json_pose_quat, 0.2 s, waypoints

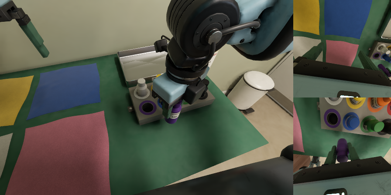R 384 -120 111, -1 0 -100, 46 -89 0, 35. L 537 227 221, 0 0 -100, 0 -100 0, 110. Base. Head -12 52. Camera 221 -16 388, 60 -13 -79, -21 -98 0
{"right": {"position": [0.384, -0.120, 0.111], "rotation": [0.000, 0.972, 0.236, -0.003], "gripper": 0.035}, "left": {"position": [0.537, 0.227, 0.221], "rotation": [0.000, -1.000, -0.001, 0.000], "gripper": 0.110}, "base": [0.000, 0.000, 0.000], "head": [-0.210, 0.906]}

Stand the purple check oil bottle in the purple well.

{"right": {"position": [0.414, -0.090, 0.111], "rotation": [0.000, 0.973, 0.229, -0.003], "gripper": 0.024}}
